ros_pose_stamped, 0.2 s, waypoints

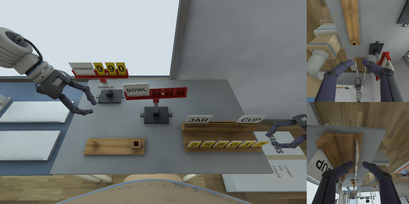R 291 -501 123, -7 50 -86, -100 -3 7, 20, tips 0 -18 146, 0 18 147. L 347 215 282, -8 -50 -86, 100 -3 -8, 20, tips 0 19 146, 0 -18 146. Base. Head 0 53. Camera 91 -1 647, 60 0 -80, 0 -100 0
right_pose: {position: {x: 0.2905, y: -0.5011, z: 0.1227}, orientation: {x: -0.685, y: 0.680, z: 0.209, w: 0.157}}
right_gripper: {position: 0.0199}
right_thumb: {thumb_x: 0.0000, thumb_y: -0.0182, thumb_z: 0.1464}
right_index: {index_x: 0.0000, index_y: 0.0183, index_z: 0.1470}
left_pose: {position: {x: 0.3469, y: 0.2151, z: 0.2817}, orientation: {x: 0.684, y: 0.680, z: -0.214, w: 0.155}}
left_gripper: {position: 0.0198}
left_thumb: {thumb_x: 0.0000, thumb_y: 0.0185, thumb_z: 0.1462}
left_index: {index_x: 0.0000, index_y: -0.0179, index_z: 0.1462}
base: {forward: 0.0000, left: 0.0000, turn_left: 0.000}
head: {pan: -0.001, tilt: 0.926}

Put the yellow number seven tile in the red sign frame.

right_pose: {position: {x: 0.2902, y: -0.4914, z: 0.0926}, orientation: {x: -0.685, y: 0.680, z: 0.209, w: 0.157}}
right_gripper: {position: 0.0064}
right_thumb: {thumb_x: 0.0000, thumb_y: -0.0109, thumb_z: 0.1465}
right_index: {index_x: 0.0000, index_y: 0.0114, index_z: 0.1470}
left_pose: {position: {x: 0.3465, y: 0.2151, z: 0.2819}, orientation: {x: 0.683, y: 0.682, z: -0.210, w: 0.158}}
left_gripper: {position: 0.0204}
left_index: {index_x: 0.0000, index_y: -0.0190, index_z: 0.1462}
base: {forward: 0.0004, left: 0.0008, turn_left: 0.000}
